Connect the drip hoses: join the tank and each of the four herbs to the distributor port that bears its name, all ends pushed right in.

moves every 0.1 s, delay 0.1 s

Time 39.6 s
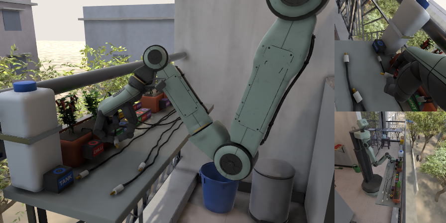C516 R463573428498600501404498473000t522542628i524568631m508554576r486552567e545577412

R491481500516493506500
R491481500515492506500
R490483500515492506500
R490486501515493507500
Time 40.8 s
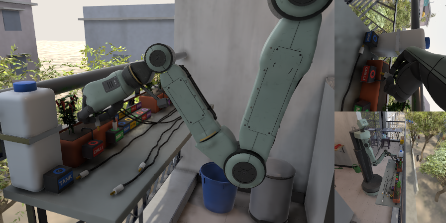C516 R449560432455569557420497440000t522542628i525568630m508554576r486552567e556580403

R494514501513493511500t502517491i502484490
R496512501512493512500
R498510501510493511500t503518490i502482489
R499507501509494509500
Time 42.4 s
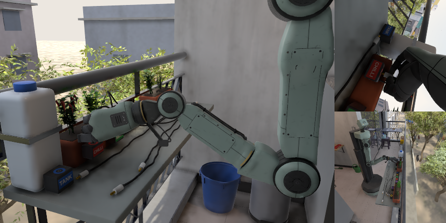C516 R445569433433536565430500429000t523542628i525568631m508554575r486552567e578580397

R501506501500488499500t502512495i502488493
R500505502500485500500t502514494i502486492
R500504502500484500500t503516493i503484491
R500503502500489500500t504517492i504483490
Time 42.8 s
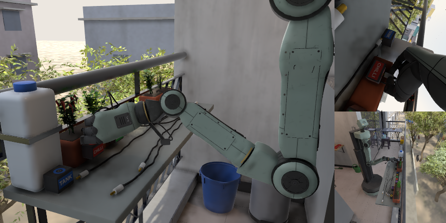C516 R445570432425536555441500419000t522542628i524568631m508554576r486552567e577580396

Rt504518491i504482489
hold
R499503500500500499500
hold
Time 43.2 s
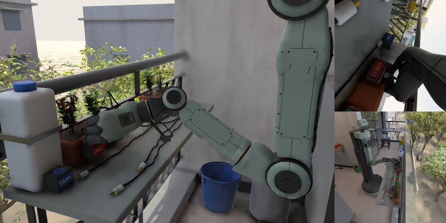C516 R445570432420536548449500414000t522543628i524568631m508554576r486552567e575580396

hold
Rt503514493i503485491
R500502501t501506498i501494497
R499500501t500499500i499500500
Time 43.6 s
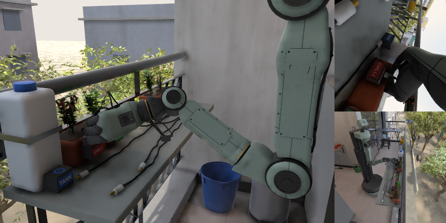C516 R445570432420536548449500414000t522542628i526568631m508554576r486552567e574580397

R499497502i499500500
R498492502t500499500i500501500
R498489502t500506498i501495497m500498514r500497512
R498491501t501514494i502487492m500498510r500497509
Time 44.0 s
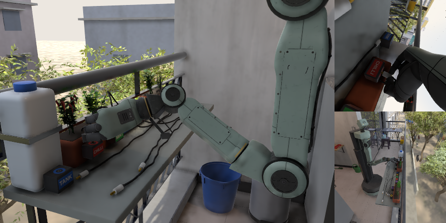C516 R445568433420537548449500414001t522541629i524569631m508554576r486551568e573580397

R498494501499500500500t502516492i503485491m500500503r500500502
Ri503486492m500500496r500500497
Rt502515492i503485492m500500496r500500497
R501500499t503518490i504482489m500500496r500501497
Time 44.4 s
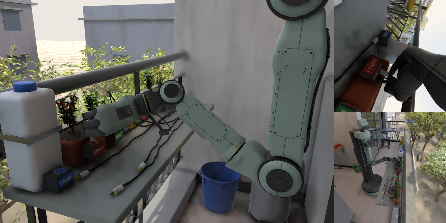C516 R444566433420537547449500414000t523544628i525566630m508552582r487549573e571580398

R501501499t503522487i505480486m500500496r500501497
R501504500t504525484i506477483m500500496r500501497
R501508500t503522487i505479486m500501497r500501497
R501512499t504525484i505477483
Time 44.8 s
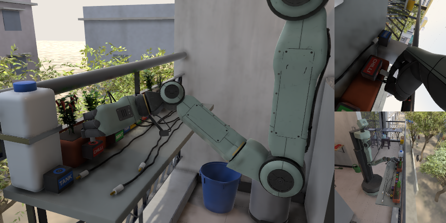C516 R444567433420536547449499414000t522545628i525565630m508552577r486550569e571580398

R501516499500501499500t505527482i506474481m500501499r500501498
R501519500500507499500t506530479i507472478
R501521500500513498500
R500524500500515497500
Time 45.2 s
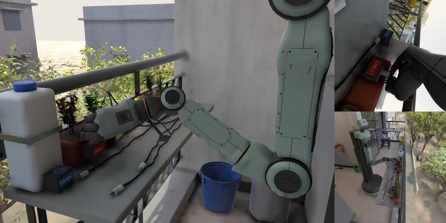C516 R444568433423535553443498418000t521547628i525566630m508554576r486552567e574580397

R500527500500514497500i507471478
R500527500500509497500
hold
hold
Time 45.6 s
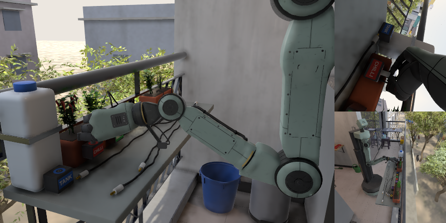C516 R444569433432535565430496429000t519547628i525566630m508554576r486552567e578580397

R500516501
R500507500t507526483i506473482
R500501500t506523485i505476484
R500496500t506522486i505477485
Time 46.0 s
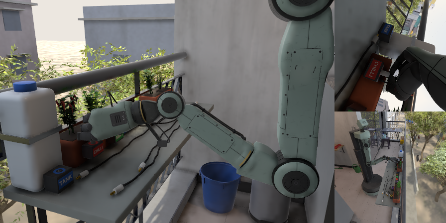C516 R444568433433537564430497429000t520547628i525566630m508554576r486552567e577580397

R500495500t506521487i505478486
Rt505520488i504479487
Rt504514492i503486491m500500503r500499503
Rt502501497i500500497m500499507r500498506
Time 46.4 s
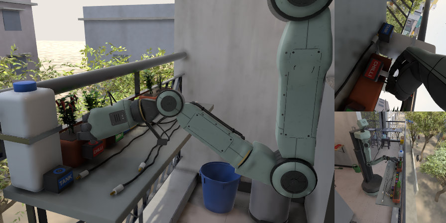C516 R444568433433537565430499429000t521546629i525565631m508554576r486551567e577580397

Rt501492500i499509499m500497510r500497511
Rt500491500i499511500m500499505r500498510
R501501500t500491501i499510501m500500503
Rt500497501i499503501m500501505
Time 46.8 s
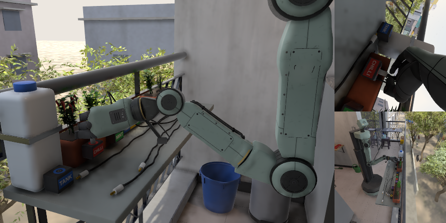C516 R444567433433536565430499429005t522538628i524575630m508552585r487548579e576580397

hold
Rt500501500i500499500
hold
R500500500
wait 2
R508499491t500499500i500501500
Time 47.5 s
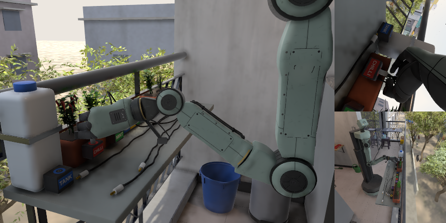C516 R444567433433537565430499429008t522537629i524576631m508552590r487548580e576580397

R516498483500501499500t500497500i500502500
R514498484497504496500t500494500i499505500
R508498489494507493500t500491502i499508500
R505499490492509491500t500489502i499510500
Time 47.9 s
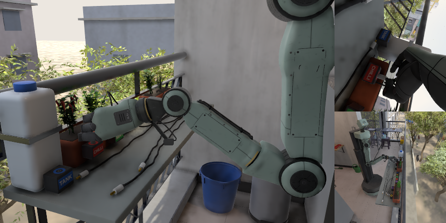C516 R449566428436539566428500431012t522534629i523578631m508552590r487548580e580580397

R505499489490511491500t499489503i498511503
R506498489489512491500t496490508i497511509
R505497489489511491500t496490513i497510514
R502498489489511491500t499492514i499509515
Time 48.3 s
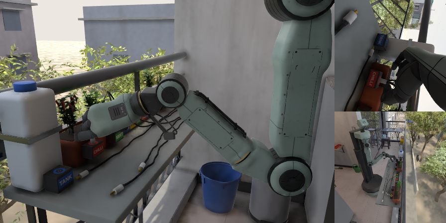C516 R453567424453556568418501443033t521520634i521593635m508552590r487548580e572580400

R501499490488512491500t501493510i500505509
R500499490488512492500t502496505i500503504
R499498491488511493500t502498502
R497499491487511494500t500499500
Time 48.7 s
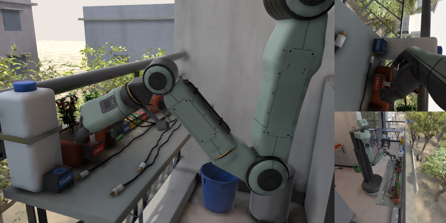C516 R454567419473573563410503457048t520510648i519602650m508552590r487548580e558580400

R496500492487511494500
R496501493487511494500
R497502494487512495500t499500500
R497503494487512496500
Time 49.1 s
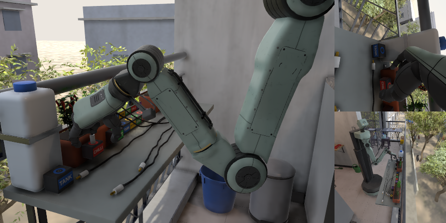C516 R454567415490585551404505473049t520510649i519603650m508552590r487548580e545578399

R497504495487511496500
R498506496487511497500
R499508497487512498500
R499508498487512498500
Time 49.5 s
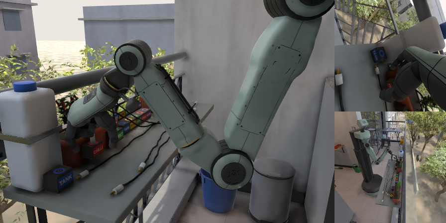C516 R453570412503594534401507489049t519510649i519603650m508552590r487548580e538576400

R499509498486511499500
R499509499486511500500
R500508500487511500500
R500507501489510500500
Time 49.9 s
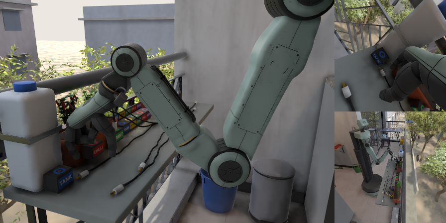C516 R453574410509599512400508505049t519510649i519603650m508552590r487548580e538576402

R500507500492507500500
R500505500496504500500
hold
hold
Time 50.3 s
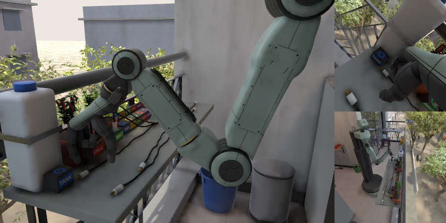C516 R453577409509600499402510515049t519510649i519603650m508552590r487548580e539576403

hold
R499504498500504501500
R497509496500510501500
R497513496500512501500
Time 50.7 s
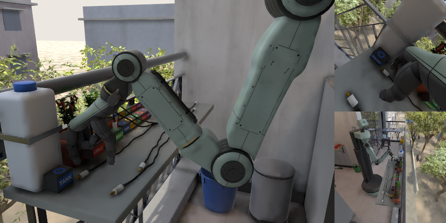C516 R452579408509600498403509523049t519510649i519603650m508552590r487548580e541577402

R497515497500512501500
R498515498500509500500
R500512498
R505505498500501498500
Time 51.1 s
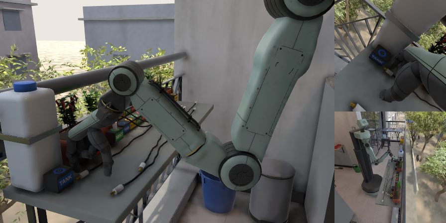C516 R451584407508600497407509535049t519510649i519603650m508552590r487548580e544577401

R511500497499501496500
R516498496498501495500
R520498495498500495500
R521498494
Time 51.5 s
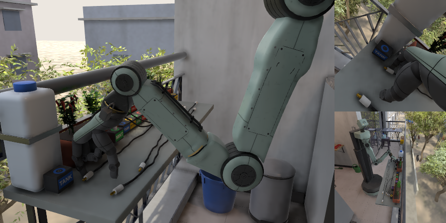C516 R457585406514599495408515536049t519510649i519603650m508552590r487548580e545578401

R522499494
R519500495500500499500
R515500496t500501499
R507496498t500505494i500496496
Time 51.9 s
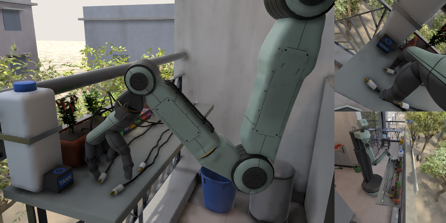C516 R466584403515599494408516535049t519510649i519603650m508552590r487548580e551579400

R500493501499500500500t502509486i501493490
R497494504497500501500t503511482i502491486
R497497506495499503500t502508487i502492485
R496498507493499507500t501508493i502491490
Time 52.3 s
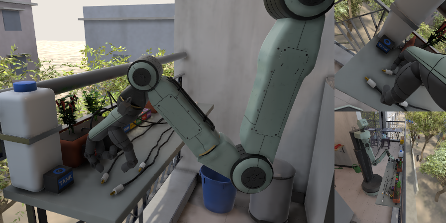C516 R466582404514599491408516535031t522522632i521593637m508552590r487548580e551579400

R496499508490499509500t500509498i501491496
R497500508488499510500t500509499i501490499
R497501508487499510500t500505500i501495500
R497503508487498510500t501500500i501495500
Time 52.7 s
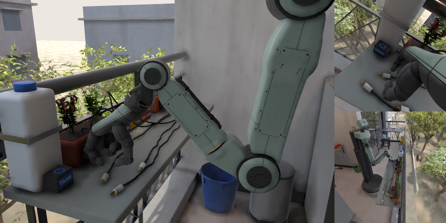C516 R464582407501597476405509531015t522532629i523581631m508552590r487548580e556580402

R497504508487498510500t500499500i500496500
R498505505488498509500t500501500i500497500
R499505502491498508500t500503500
R500504501495499505500t500500499i500499500
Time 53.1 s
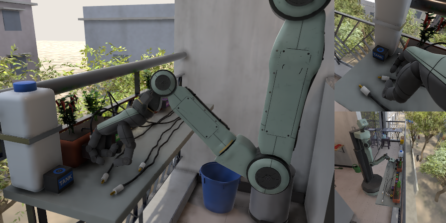C516 R462583408490590458404501527013t522533629i523577631m508552590r487548580e564580401

Rt500504498i501495498m500500498r500500498
Rt500501500i500500499m499500500r500500499
Rt500501500i500499499
R499500500t500501501i500502501m500500501r500500501
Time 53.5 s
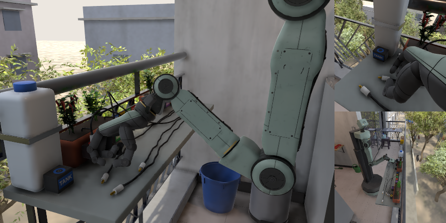C516 R462584409487589456403499526009t522535628i524575629m508552589r487548579e567580400

R497505498499498499500
R495511496498496499500
R494514496498495500500
R495514497498495500500
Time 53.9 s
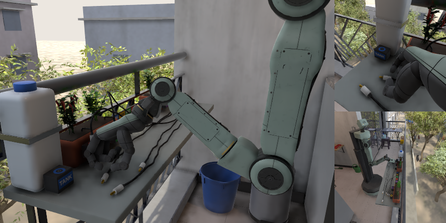C516 R460588407490588453402500521008t522536629i524576630m508552590r487548580e566580401

R498512499499497500500
R499509499
R500505500
hold
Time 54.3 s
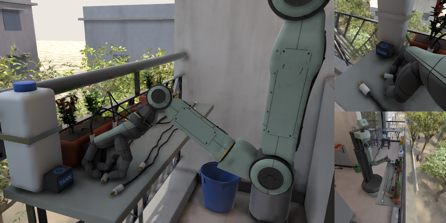C516 R460592407492587452402501518008t522536629i524576630m508552590r487548580e566580401

R500500500
Rt500501500i500499500
Rt500505500i500495500
hold
Ri500495500
Ri501495500
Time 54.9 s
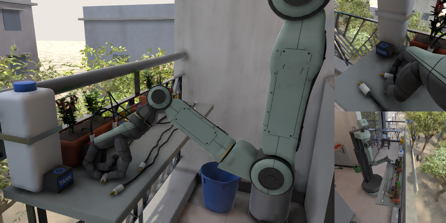C516 R460592407491588452402500519003t523540628i524572630m508552590r487548580e566580401

Rt499497500i500499500
Rt500503497i501496497m500500498r500500498
Rt501510494i502491494m500499496r500500496
Rt502515492i503487492
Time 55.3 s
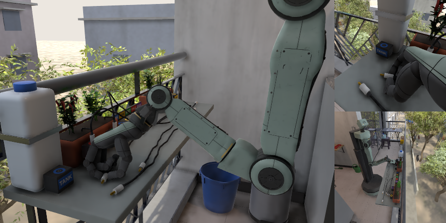C516 R460592407491588452402500519002t522540628i524569630m508552589r487548579e566580401

Rt502514494i502488494m500500496r500500496
Ri501488495m500500496r500500497
Rt501509497i500492497m500500496r500500497
Rt500506498i501494498m500500496r500501497
